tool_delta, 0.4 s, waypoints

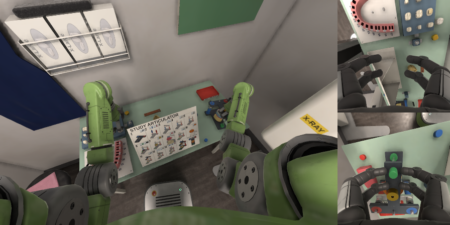R 401 723 463, 3 100 1, -98 4 -21, 26, tips 18 -21 131, 18 21 130, -18 18 130, -18 -18 130. L -270 595 329, 0 100 0, -16 0 99, 49, tips 18 32 130, 18 -32 131, -18 -32 130, -18 32 131. Base. Head -7 56. Camera 1661, 0 83 56, 100 0 0

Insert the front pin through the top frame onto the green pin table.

R500500501500500500499t500501500i500500502m500503501r500499500 L500500500i500500500m500500500r500500500 B500500500
